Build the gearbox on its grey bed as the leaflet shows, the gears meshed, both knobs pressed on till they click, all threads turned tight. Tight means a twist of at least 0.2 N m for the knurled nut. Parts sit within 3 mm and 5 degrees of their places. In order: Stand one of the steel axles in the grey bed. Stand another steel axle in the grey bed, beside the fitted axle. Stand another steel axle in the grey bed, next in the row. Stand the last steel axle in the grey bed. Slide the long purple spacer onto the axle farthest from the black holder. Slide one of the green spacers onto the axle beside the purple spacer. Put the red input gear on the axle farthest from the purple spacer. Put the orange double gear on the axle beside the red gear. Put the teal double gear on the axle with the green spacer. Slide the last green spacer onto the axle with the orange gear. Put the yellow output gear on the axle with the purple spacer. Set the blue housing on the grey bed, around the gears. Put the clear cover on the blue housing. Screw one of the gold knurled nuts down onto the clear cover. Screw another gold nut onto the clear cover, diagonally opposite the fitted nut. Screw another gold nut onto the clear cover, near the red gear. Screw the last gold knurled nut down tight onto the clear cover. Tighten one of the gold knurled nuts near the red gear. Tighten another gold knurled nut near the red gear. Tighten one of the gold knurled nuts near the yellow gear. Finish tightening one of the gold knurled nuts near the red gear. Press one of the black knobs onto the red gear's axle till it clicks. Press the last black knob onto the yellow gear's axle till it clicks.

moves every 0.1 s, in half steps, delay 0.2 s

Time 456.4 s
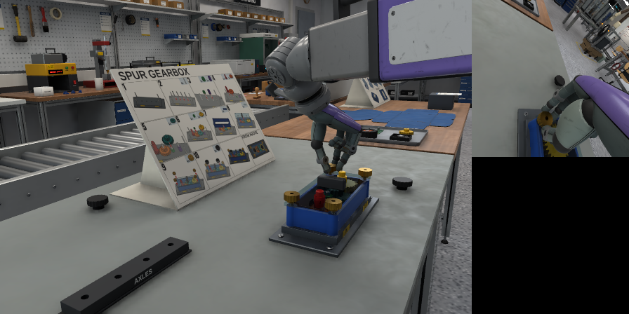C514 R546552437500600500593500538013t509532621i524561622m505557622r492529565l483531557e533499400

R500498503500512500500t515524490l501500501
R500498503500510500500t516525490i497488497
R499498504500508500500
R499498504500508500500t517525489i497487496
R499498504500510503500
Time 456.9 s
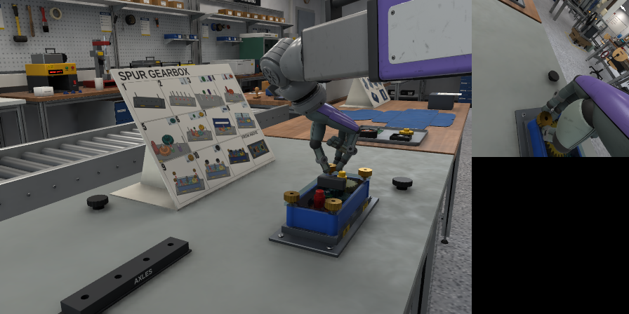C514 R546552437501600500597500526013t509532621i524561622m506557622r492528564l483531556e531500404

R499498507500510503500
R497498509500508500500t517524489i498486495m499491496
R499498510500508500500
R499498510501508501500
R499498510501508501500i497485495m500495497
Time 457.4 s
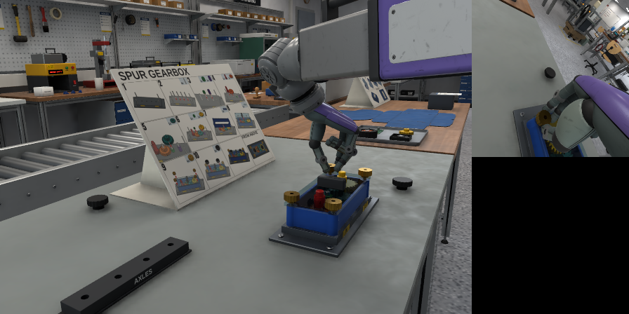C514 R546552436500600499598500518010t510533621i524562622m505554621r492528564l483531556e531500405

R499498510500512500500
R499498510500520500500
R499498510501522501500
R499498510501516501500
R500498511501510501500
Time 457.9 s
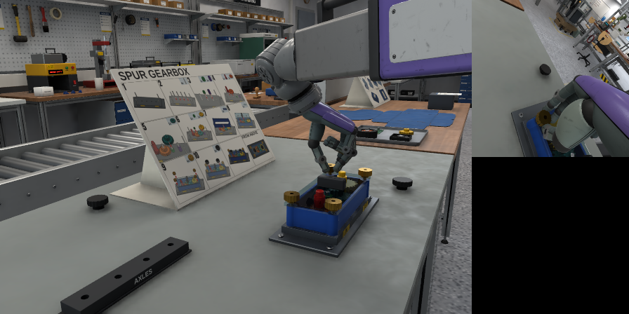C514 R546552436500600500600500506009t509533620i523562622m505553620r492528564l483531556e530500408

R502498510500510500500
R502498510500510500500
R500498511501508501500
R500498511501508501500
R500498511501510501500
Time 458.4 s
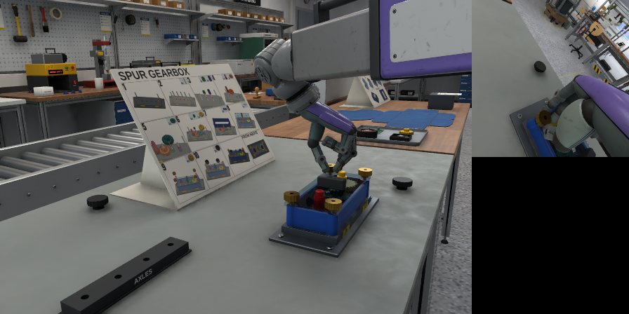C514 R546552436501600500600499496009t508534620i523562622m505554620r492528564l483531556e529500411

R500498511501510501500
R500498511500510500500i498484495m500494497
R500498511500510500500
R500498511501510501500t510521491i499489497m500492496
hold
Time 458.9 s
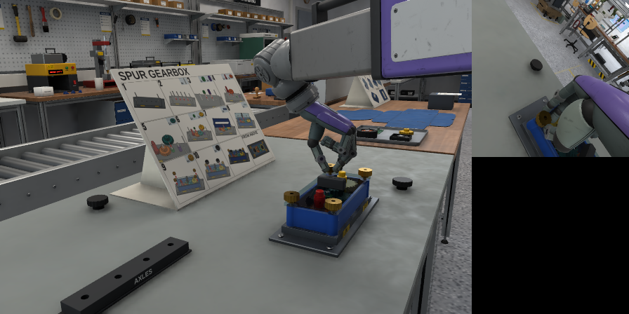C514 R546552436501600500599499488008t507534620i523561622m505554620r492528564l483531556e529500413

hold
R500498508
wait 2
R499496510499488501500t512516494i498492498m500494497r500501500l500500502
R499496510499474501500t511505499i499500500m500503500r500501505l500500505
R499496510501468501500t509493502i500508501m501514502r500502512l500501512
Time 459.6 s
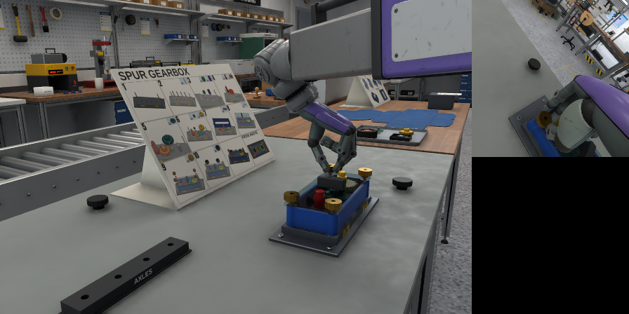C514 R546553436501600500599499485007t505536619i524561622m505554621r492528564l483531556e529500414

R500498508501464501500t508488502i500510500m501516502l500501508
R502498507501444501500t510488502i500509500m501516501r499502506
R501498501501424501500t507491501i500505500m500508500r499501503l500501502
R501498499501414501500t503497501i500501500m500502500r500501502l500501505
R501498499501412501500t499500500r500500502
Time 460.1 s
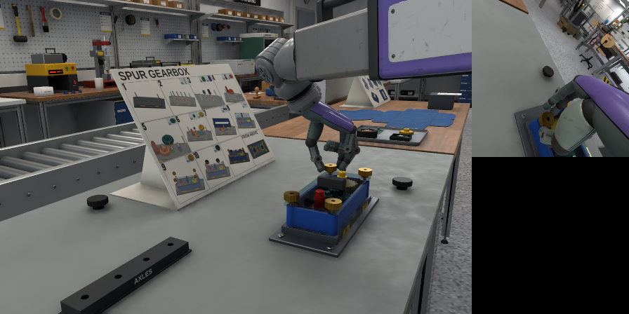C514 R546552438500600499598500518031t513525621i524571623m506570623r492531576l482531566e530499407

R501498499501412501500t498502500m500498500
R501498499501418501500m500499500
R501498499503446500500
hold
hold
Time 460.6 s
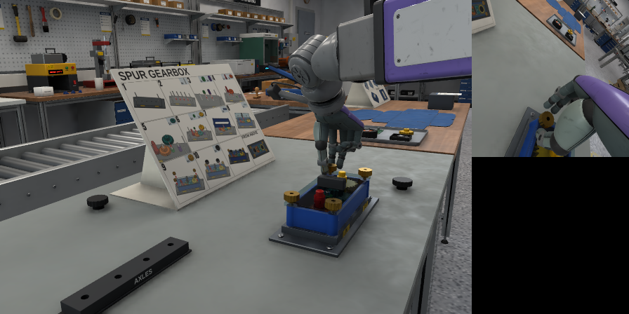C514 R545552438500600499557501582034t515523622i524572623m506572623r491531579l482532570e543499391

hold
R503500497500502503500t500502500i500499500m500499500
R503500497500504503500t500505500i500496500m500495500
R503500500500506500500i500496500
R501498501500506500500t500505500i500496500m500495500
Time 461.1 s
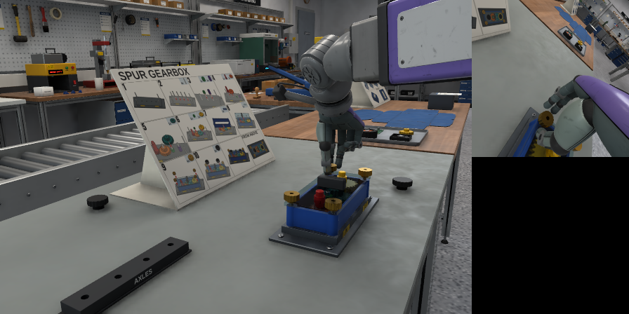C514 R546552437499600500550500587033t515524622i524571623m506571623r491531579l482532570e545499389

R500498500500506500500t500504500i500495500m500495500
R501500499500506500500t500504500m500495500
R501500499500506500500t500499500i500495500m500495500
R501500499500506500500i500495499m500495500
R500500500500510500500i499500500m500497500
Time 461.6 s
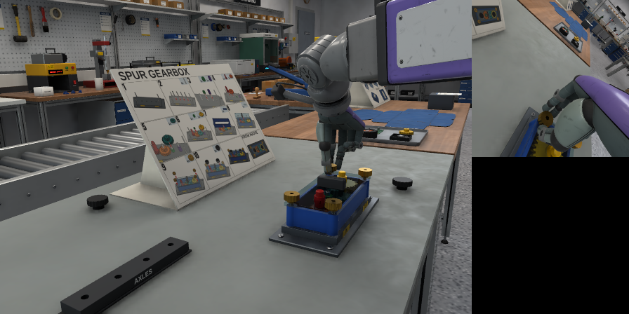C514 R546552437499600500555500584020t515529622i524565623m506563623r491531579l482532570e544499389

R500500500500516500500t501511497i499497499m500497498r500500498l500500499
R501500499500524500500t502520493i498491498m499492496r500499496l501499497
R501498499500530500500t503526490i498487497m499488494l501499496
R503498500500532500500t503517494i499491498m499492496r500499496l502499496
R503498500499532499500r500499496l502500496
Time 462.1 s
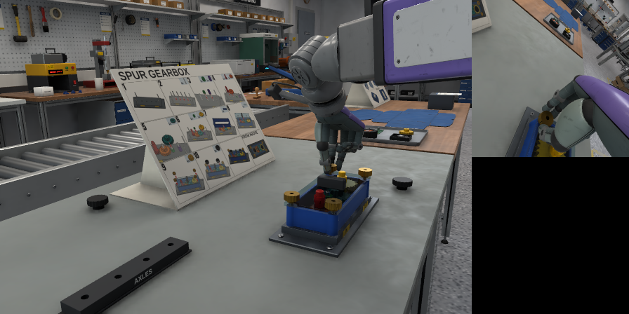C514 R546552437499600500567500574017t514530621i523563623m506561622r491531577l482532568e542499391

R501498499499532499500m500492497r500499496l501500496
R500498500500530500500t505518494r500499496l501499496
R501498501500526500500t506520493i498490498m500492497r500499496l500499496
R501498501499526501500t508522492i498489497m500490496r500499496l500500497
R501498501499526501500t509524490i498488496m500490495r500499496l500500498
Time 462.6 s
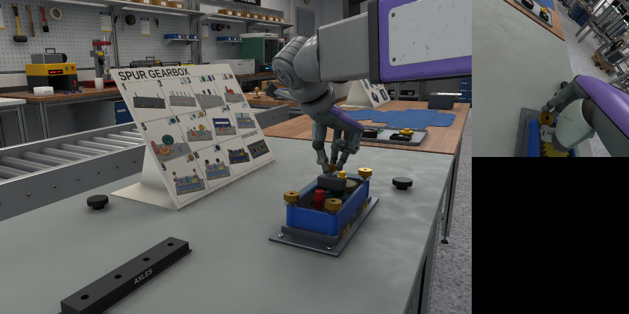C514 R546552437500600500585500552015t511531621i524562623m506560622r492529571l484530561e536499396

R501498501500526500500r500499496l500501498
R501498501500526500500t511523490r500500496
R501498501500526500500
R501498501500526500500
R500498503500526500500t514523491r500500497
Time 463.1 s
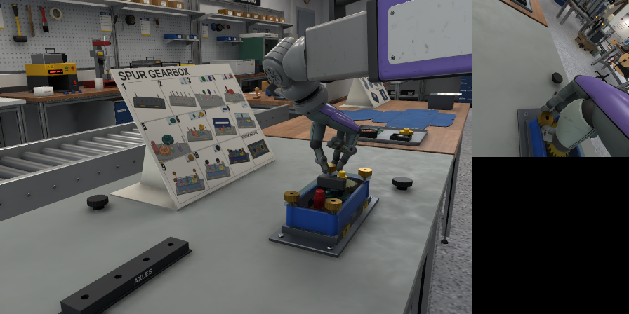C514 R546553437499600500595501531014t509532621i525561622m507560622r492528566l483531557e532499402

R501498501499520501500
R501498501499512501500t517523490i496488496m499489495
R501498501500510500500
R500498503500510500500t518523490
R500498506500508500500
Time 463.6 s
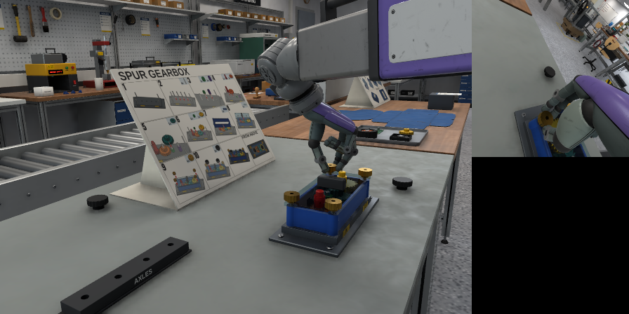C514 R546553437500600500599500514014t508532621i524562622m507560622r492528565l483531557e530499407

R502498507500510500500t518523490i498486496m499492497
R500498508500516500500
R500498508500522503500
R500498508500526503500i498485496m499495498
R502498507500526500500
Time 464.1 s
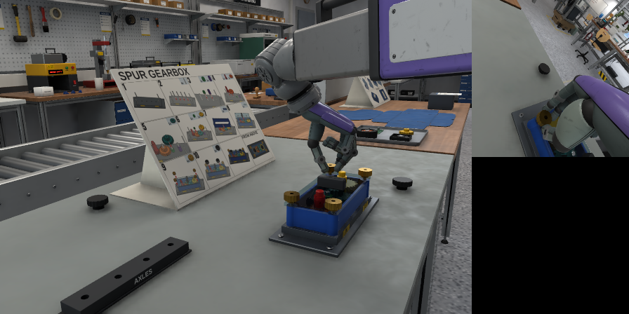C514 R546552436500600500600500503012t509533621i523562623m506557621r492528565l483531557e529500409

R502498507500518500500
R503500506500512500500
R503500506500510500500
R503498506500510500500
R504500504501510501500
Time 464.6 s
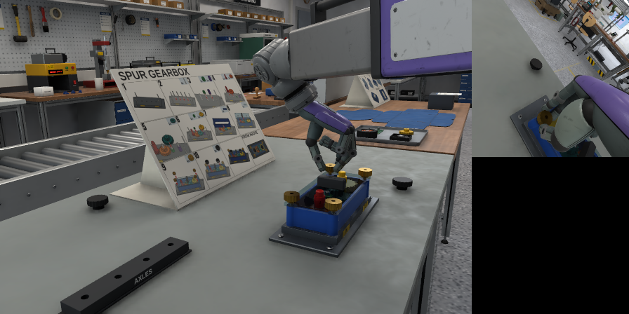C514 R545552436500600500599500486014t513531621i524562623m505558622r492528565l483531557e528500414

R506500505501510501500
R506498505500510500500
R503498506500510500500
R504500504501510501500
R506500505500510503500
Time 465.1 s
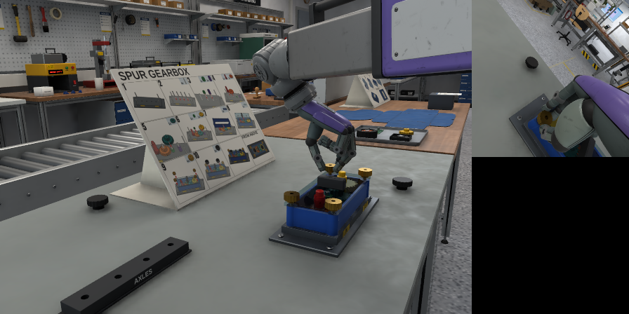C514 R545552437500600500598500478014t512531621i525562623m505559622r492528565l483531557e528500416

R506498505499510501500
R504498504500510500500t515525489i496484495
R504500504500510500500
R503500500500498500500
hold
